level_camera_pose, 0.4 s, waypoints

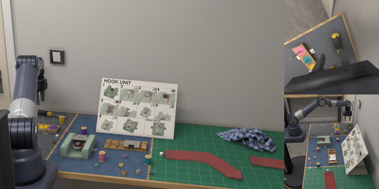R -542 708 1660, 2 100 4, 24 -5 97, 46. Base. Camera 814, 2 36 93, 100 -6 0
R364677665502600504524495597046 B500500500

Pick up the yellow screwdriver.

R361680674503599513524487596046
